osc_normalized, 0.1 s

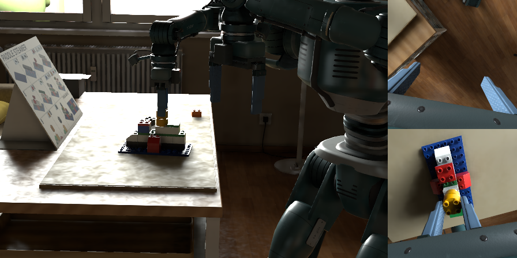R 286 -416 124, 1 0 -100, -69 -72 -1, 30. L 444 57 255, 0 0 -100, 0 100 0, 110. Base. Camera 1256 978 520, -59 -77 -25, -79 61 2

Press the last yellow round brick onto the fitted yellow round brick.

[0.000, 0.000, -0.020, 0.000, 0.000, 0.000, 1.00, 0.000, 0.000, 0.000, 0.000, 0.000, 0.000, -1.00, 0.000, 0.000, 0.000]
